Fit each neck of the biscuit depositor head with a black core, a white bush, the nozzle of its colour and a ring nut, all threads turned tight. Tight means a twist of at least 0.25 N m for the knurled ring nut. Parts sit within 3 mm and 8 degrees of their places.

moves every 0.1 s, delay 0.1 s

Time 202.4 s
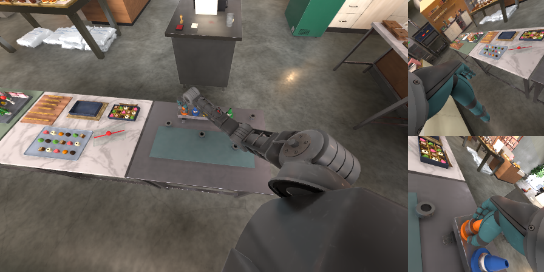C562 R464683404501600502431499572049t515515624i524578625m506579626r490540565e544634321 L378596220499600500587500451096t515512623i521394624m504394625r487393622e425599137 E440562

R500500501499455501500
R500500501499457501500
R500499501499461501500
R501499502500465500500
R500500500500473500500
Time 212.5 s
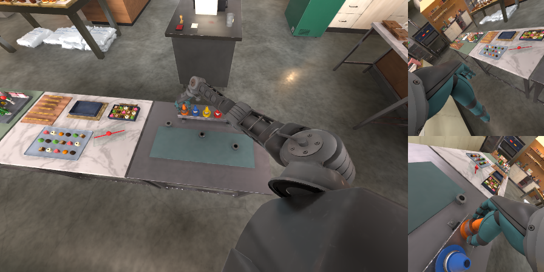C562 R464684405500600501401500488048t515515624i524578625m506578625r490541566e534615338 L378596220499600500587500451096t515512623i521394624m504394625r487393622e425599137 E440562

hold
hold
R499500500t500505500i500495500m500495500
hold
R500500499500501500500t500505500i500495500m500495500
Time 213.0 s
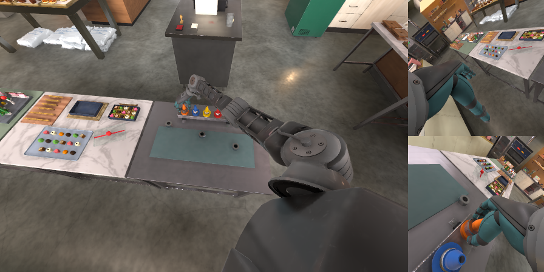C562 R464684405500600502402500482047t515516624i524577625m506578625r490541566e532613338 L378596220499600500587500451096t515512623i521394624m504394625r487393622e425599137 E440562

R499500500500502500500t500499500i500495500m500495500
R499500500500504500500i500495500m500499500
R500500500500508500500t500507499i500498499m500498499
R501501500500520500500t502521496i499495499m500494498r500500497
R501501500500532500500t503531492i498490497m500488496
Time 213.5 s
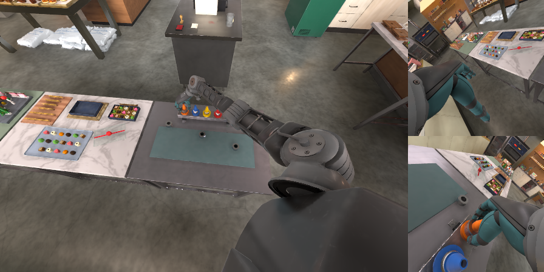C562 R464684404500600501401500489041t515516625i524571625m506573625r490541566e535616337 L378596220499600500587500451096t515512623i521394624m504394625r487393622e425599137 E440562

R500500500500538501500t503531491i498487497m500486495r500500497
R499500501500540501500t503530491i498485496m499484495r500500497
R499500501500542500500r500500497e510520480
R499500500500544500500
R500500500501547500500r500500497
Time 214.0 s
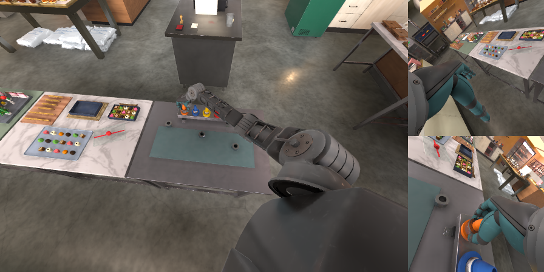C562 R464684404500600501416500554037t515520624i524571625m506573625r490541561e548629328 L378596220500600500587500451096t515512623i521394624m504394625r487393622e425599137 E440562

R500500501501547500500
R500500501500545500500
R500500501500540500500r500501498
R500499500500534499500
R500499500500528499500
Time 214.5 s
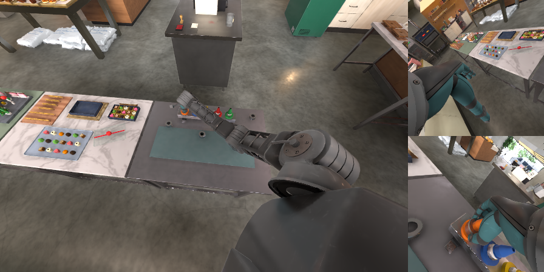C562 R464684405499600501482499598037t515520624i524571625m505573625r490541558e537635318 L378596220499600500587500451096t515512623i521394624m504394625r487393622e425599137 E440562

R500499500500523500500r500501499
R501499500500519500500
R501500500500516499500
R501499500500514499500
R501499500500512500500
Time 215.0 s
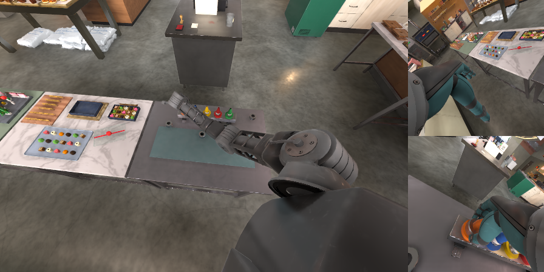C562 R464684405499600501523499597037t513520624i524571625m506573625r490542556e527631317 L378596220499600500587500451096t515512623i521394624m504394625r487393622e425599137 E440562

R501500500500511500500t507529492m500483494r500501499
R501499499500511499500
R501499499500509499500t510529492
hold
R502499499499502500500
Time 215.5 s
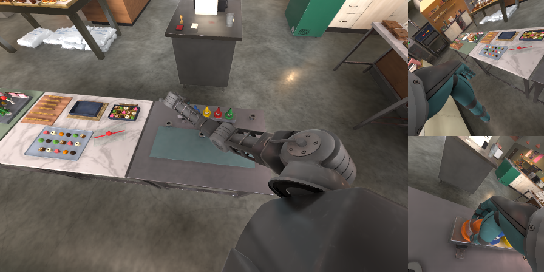C562 R464684405500600502541498591037t510521624i525571625m506574626r490543555e521628318 L378596220499600500587500451096t515512623i521394624m504394625r487393622e425599137 E440562

Rt512529492m499482494
hold
R501499499500502500500
R501499500500506500500
R501499500500509500500t512530491i496485496
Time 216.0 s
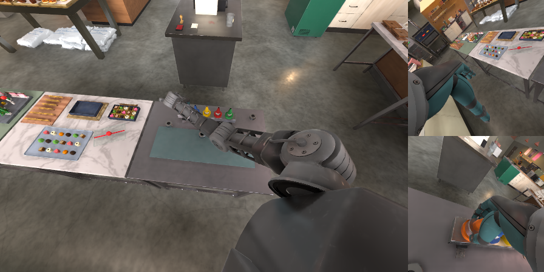C562 R464684405499600502542499591037t512521624i525571625m506573626r490543555e521628318 L378596220499600500587500451096t515512623i521394624m504394625r487393622e425599137 E440562

R501499499500511500500
R501499499500512500500
R501499500499512500500
R501499499499510500500t514530491i496484496
hold
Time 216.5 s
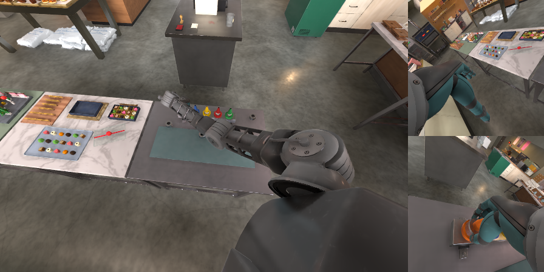C562 R464684405499600502557499582037t510521624i525571625m506573626r490543555e516623319 L378596220499600500587500451096t515512623i521394624m504394625r487393622e425599137 E440562

Rt517530491
R501500499
hold
hold
Rt512520495i497489497m500488496
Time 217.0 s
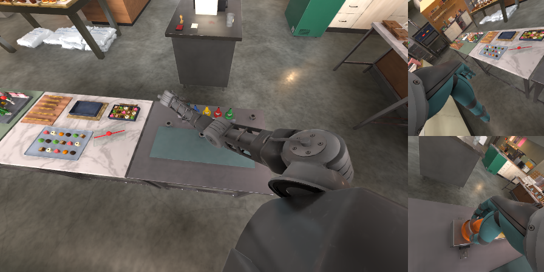C562 R464684405499600502560499580037t511520624i526571625m506573626r490543555e514621320 L378596220499600500587500451096t515512623i521394624m504394625r487393622e425599137 E440562

Rt503505499i499498499m500497499
Rt500499500i500502500m500501500
Rt500497500i500504500m500503500
Rt500494500i500507500m500506500r500499501
Rt502490500i499511500m500511500r500498505
R500500500500501500500t503492500i498509500m500507500r500497506
Rt503496500i498504500r500497507
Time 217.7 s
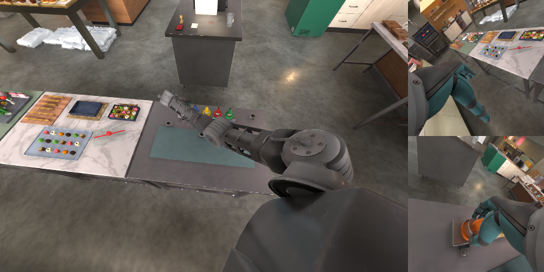C562 R464684405499600501561499579051t511514624i526579625m506580626r490542557e514621320 L378596220499600500587500451096t515512623i521394624m504394625r487393622e425599137 E440562

Rt502500500m500499499r500499506
hold
Rm500499500
R500499500r500500501
R500497500
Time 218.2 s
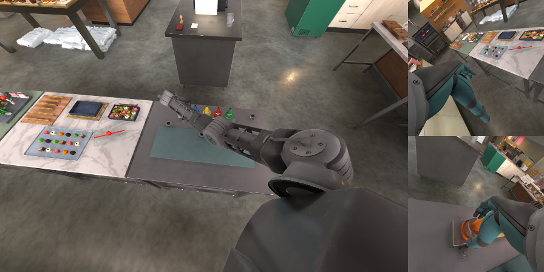C562 R464684405499600502561499579058t514510624i524583625m506583625r490540565e514621320 L378596220499600500587500451096t515512623i521394624m504394625r487393622e425599137 E440562

R500492500
R499483499500498500500
R495470497500494500500
R490463493500488500500
R484467489500480499500
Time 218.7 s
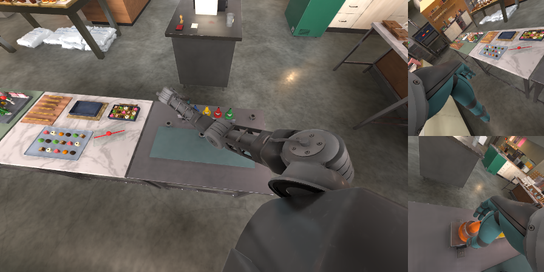C562 R463676404499600502558499581058t514510624i524583625m506583625r490540566e516623319 L378596220499600500587500451096t515512623i521394624m504394625r487393622e425599137 E440562

R479479484499472499500
R475500482499468500500
R474518481500467500500
R474530480500466500500
R474535480500466501500
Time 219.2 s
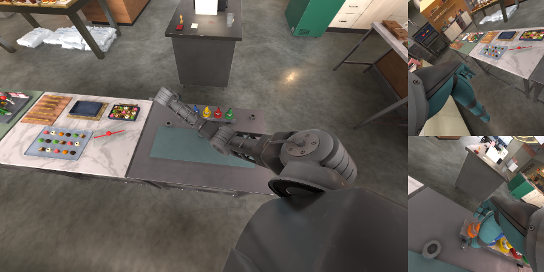C562 R452670396500600501511499599058t514510624i524583625m506583625r490540566e522631314 L378596220499600500587500451096t515512623i521394624m504394625r488393622e425599137 E440562

R475538481500466501500
R476539482500468501500
R479535485500473501500
R485531489500480500500
R492525494500488500500
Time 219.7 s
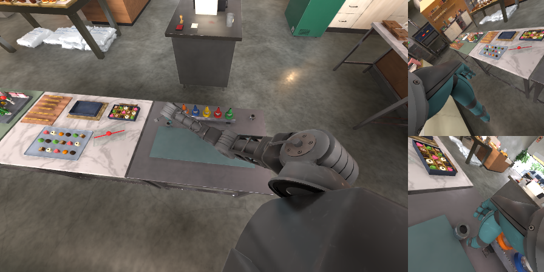C562 R439689386500600502453498588058t514510624i524583625m506583625r490540566e526634312 L378596220499600500587500451096t515512623i521394624m504394625r487393622e425599137 E440562

R496519498499495501500
R499513500
R500508500500500500500
hold
hold
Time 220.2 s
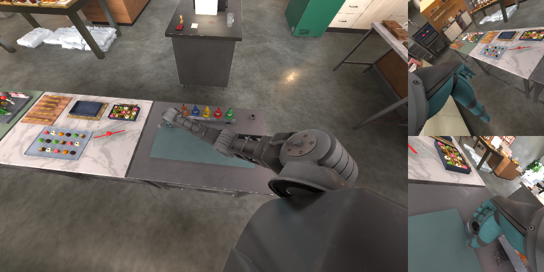C562 R436699384500600501444499583058t514510624i524583625m506583625r490540566e524633313 L378596220499600500587500451096t515512623i521394624m504394625r487393622e425599137 E440562

hold
R500500501497500500500
R500500502494500500500
R500499503493500501500
R500499502494500501500
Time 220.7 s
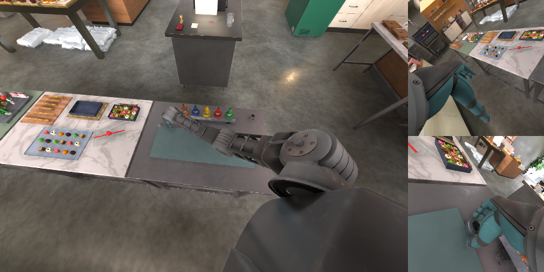C562 R436699384500600497444502583058t514510624i524583625m506583625r490540566e523632314 L378596220499600500587500451096t515512623i521394624m504394625r487393622e425599137 E440562

R501500500496500500500
hold
hold
Rt501506501i500495500m500495500
hold
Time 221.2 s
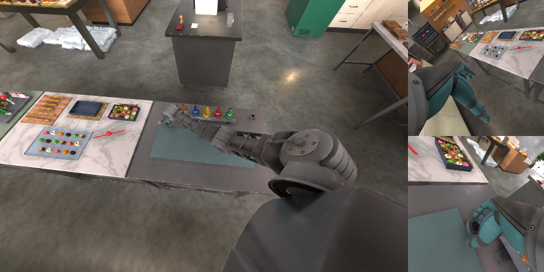C562 R436699385499600491444507582058t514510624i524583625m506583625r490540566e522630315 L378596220499600500587500451096t515512623i521394624m504394625r487393622e425599137 E440562

Ri500495500m500495500
Rt500504500i500495500m500495500
Rt500504500i500495500m500495500
Ri500495500m500495500
Rt500504500i500495500m500495500
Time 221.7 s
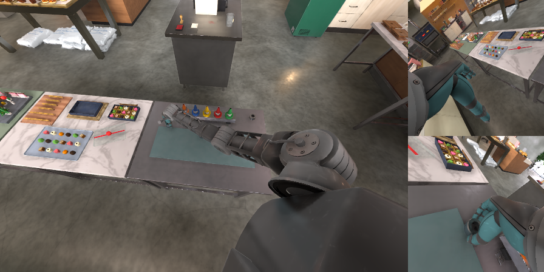C562 R436699385499600491444507582042t515518625i524574625m506574626r490540566e522630315 L378596220499600500587500451096t515512623i521394624m504394625r488393622e425599137 E440562

Rt500505499i499498500m500497499
R500500500t501513497i499495499m500495498r500501498
Rt502522495i499492498m500492497r500500497
R500499500t502522495i499490498m500490497
R500494500t501522495i499488498m500489497r500500497
R502487501500498500500r500500497
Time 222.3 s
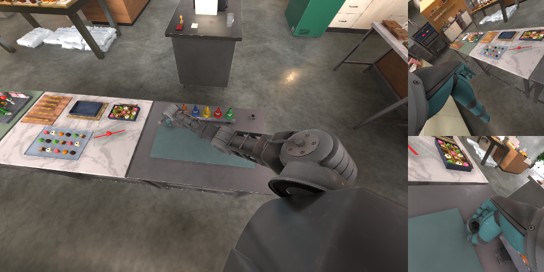C562 R436698384499600491444507582038t516520624i524574625m506573625r490540563e522630315 L378596220499600500587500451096t515512623i521394624m504394625r488393622e425599137 E440562

R508478505500493500500
R515470508500487501500r500500497
R524465510500480502500e534503516
R530462511501474502500
R533461513501471502500t502522495r500501498
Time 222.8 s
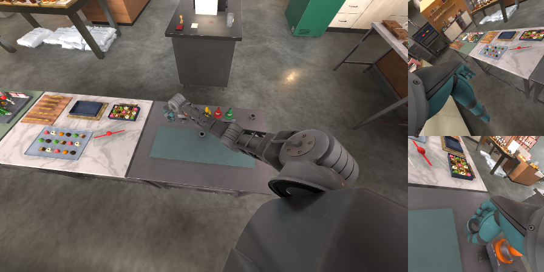C562 R444684388500600492426505567038t515520624i524573626m506573625r490540559e532633319 L378596220499600500587500451096t515512623i521394624m504394625r487393622e425599137 E440562

R533462513501471502500
R533462514501470502500
R534465514501470501500r500501499
R535473514502469502500
R536484514502468502500
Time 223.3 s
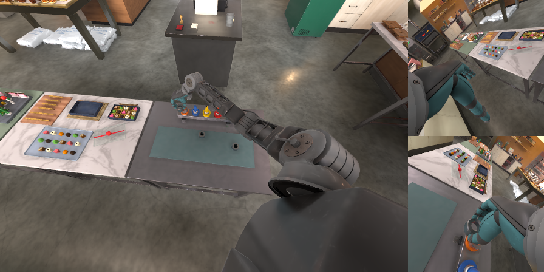C562 R462665394501600496402502518038t515520624i524573626m506573625r490542557e548627331 L378596220499600500587500451096t515512623i521394624m504394625r487393622e425599137 E440562

R537495514502468501500r500501499
R536500514502469501500
R532506512502472502500
R526512509502477501500
R515517505501486500500
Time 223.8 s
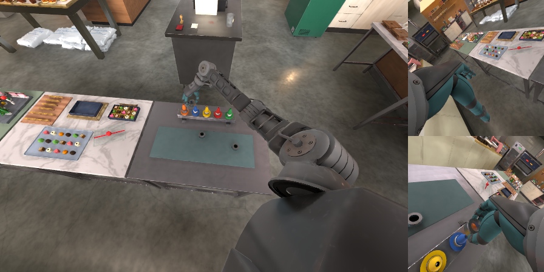C562 R481664402499600501407499463038t515520624i524573626m506573625r490543556e552618339 L378596220499600500587500451096t515512623i521394624m504394625r487393622e425599137 E440562

R506518502500494500500
R501515500
R500510500
R500505500
hold
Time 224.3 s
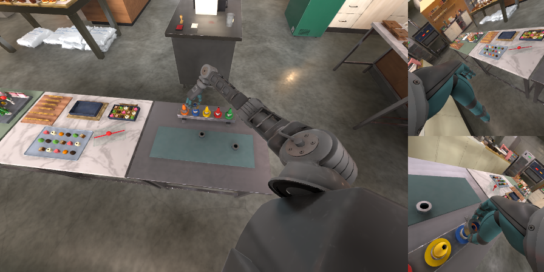C562 R484672403499600501411500455038t515520624i524573626m506573625r490543556e549616340 L378596220499600500587500451096t515512623i521394624m504394625r487393622e425599137 E440562

hold
hold
R500503500
R500507500
R499512500
R499513500
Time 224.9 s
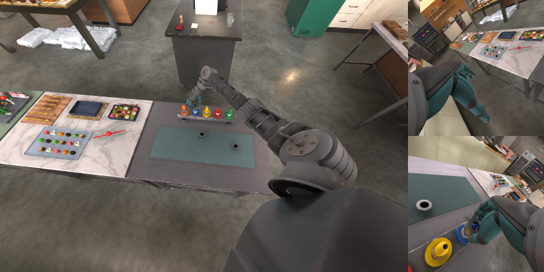C562 R484674403499600501411500455038t515520624i524573626m506573625r490543556e549616340 L378596220499600500587500451096t515512623i521394624m504394625r487393622e425599137 E440562

R500512500
R501511500501500500500
R500509500
R500506500
R500504501
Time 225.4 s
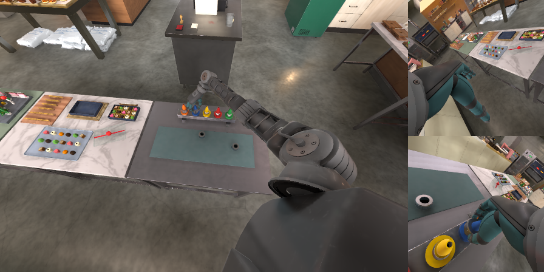C562 R483680403499600502411500455038t515520624i524573626m506573625r490543556e546617340 L378596220499600500587500451096t515512623i521394624m504394625r487393622e425599137 E440562

R500503501
hold
hold
R500501500500511500500t503525494i498487497m499488496
R500501500500524500500t504527493i498486497m499487496
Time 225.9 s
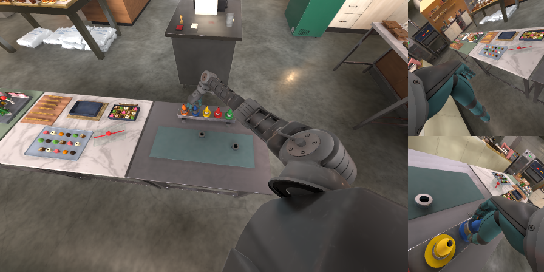C562 R483681403499600502410500457038t515519624i524573626m506572625r490543556e546616340 L378596220499600500587500451096t515512623i521394624m504394625r487393622e425599137 E440562

R500501500500537500500
R500501500500546500500t503528492i498486496
R499501499500550500500t502528492e525532466
R500501500500551501500e509532462
R500501500500552501500
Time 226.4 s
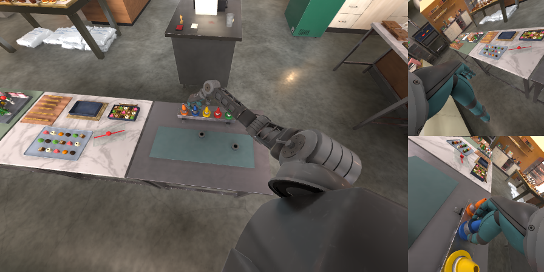C562 R483681403500600501405499530038t516519624i523572625m505571625r490543556e561630328 L378596220500600500587500451096t515512623i521394624m504394625r488393622e425599137 E440562

R500501500500552500500
R500501500500552500500e476521468
R500501500501553500500
R500501500501554500500
R500501500500554500500e454501486
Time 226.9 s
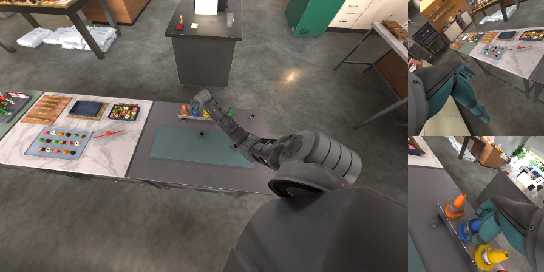C562 R483681403499600501470498595038t516519624i523572625m505571625r490543556e553642311 L378596220499600500587500451096t515512623i521394624m504394625r487393622e425599137 E440562

R499501500500554500500e457492499
R499501500500554499500e460485510
R500501500500554499500e461478519
R500501500500554499500
R500501500500550499500
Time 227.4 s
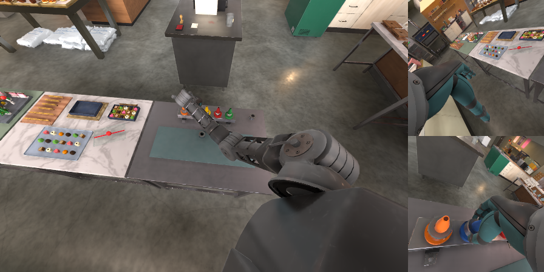C562 R484681403499600501563500577038t515519624i523572625m505571625r490543556e531637311 L378596220499600500587500451096t515512623i521394624m504394625r488393622e425599137 E440562

R500501500500544500500
R500500500501538500500
R500500499500523499500
R500500499500509499500
R500500500500502500500
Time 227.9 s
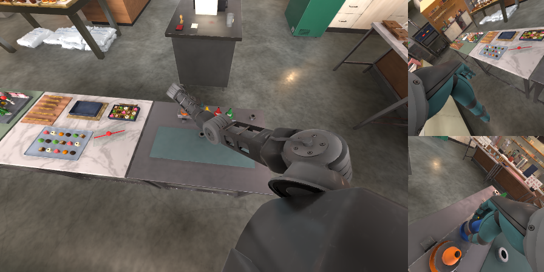C562 R484682403499600502597500525038t514519624i523572625m505572625r490543556e514619322 L378596220499600500587500451096t515512623i521394624m504394625r487393622e425599137 E440562

hold
R500501500t502521495i499490498m501491497
Rt501507499i500497499m500497499
R500502500500498500500t500499500i500501500m500501500
R500502500500493500500t500497500i500503500m499503500
R500501500500487500500t500495500i500505500m500505500
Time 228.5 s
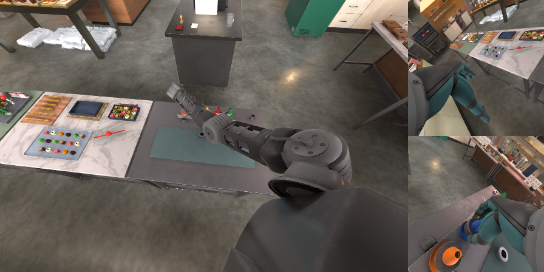C562 R484682403499600502596500526041t515518624i524574625m505573625r490543556e513618323 L378596220499600500587500451096t515512623i521394624m504394625r487393622e425599137 E440562

R500501501500473500500
R500500501500460500500i500501500r500499502e538539479
R500501499500451500500t501500500i500500501r500499505
R500501499500447500500t500501500m501501500r500497506
R500500500500446500500r500498506
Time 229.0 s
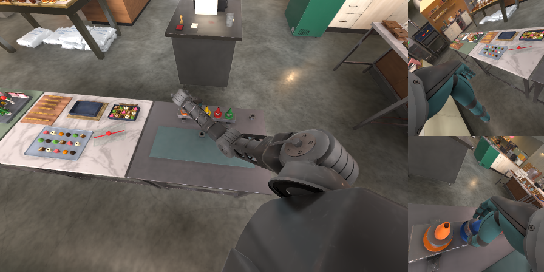C562 R483682403499600501560499580049t515514624i524578625m505577625r490542559e528634314 L378596220500600500587500451096t515512623i521394624m504394625r487393622e425599137 E440562

R500499501500445500500t500501500r500499505
R500499501500445501500r500500504
R500499501500445501500i500501499
R501499501500446501500
R501499502500447501500i500501500
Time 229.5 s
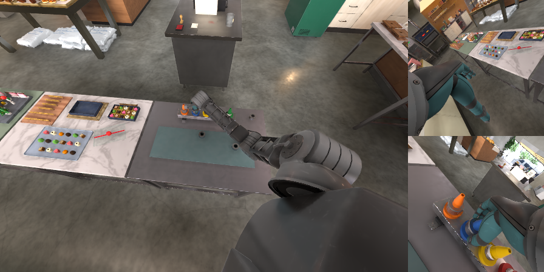C562 R483682402500600501462499593048t515515624i524578625m506578625r490540566e555640313 L378596220500600500587500451096t515512623i521394624m504394625r487393622e425599137 E440562

R501500502500449501500
R501499502500452501500
R500499502499453501500
R500499502499453501500e482479526
R500499502499453500500
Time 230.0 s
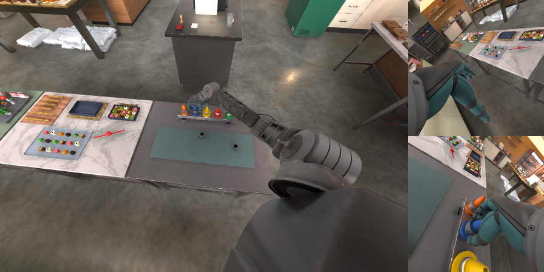C562 R483682402500600502403499525049t515515624i524579626m506578625r490540566e566629328 L378596220499600500587500451096t515512623i521394624m504394625r487393622e425599137 E440562

R500500501499456500500
R500499502500459500500
R500499501500464500500
R500498500500478500500
R500499500500492500500
